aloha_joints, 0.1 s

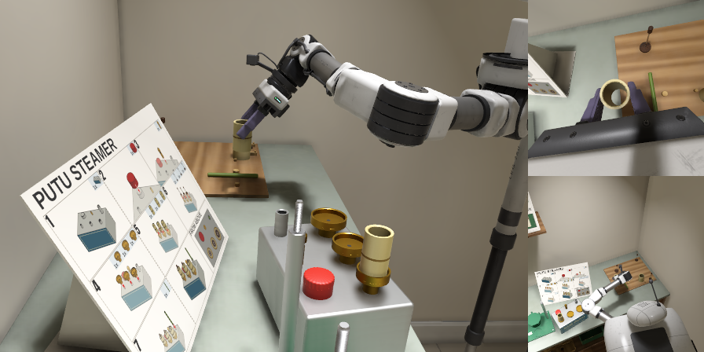R joints -54 94 81 119 121 91 -83, 789 -1 168, 60 20 -77, 33 -95 0, 42. Torso joints 606. Camera 585 1030 473, 13 -92 -37, -99 -16 6
[-0.936, 1.647, 1.410, 2.082, 2.109, 1.596, -1.447, 0.38, 0.606]

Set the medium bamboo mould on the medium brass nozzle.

[-1.067, 1.651, 1.368, 2.160, 2.068, 1.634, -1.459, 0.33, 0.606]
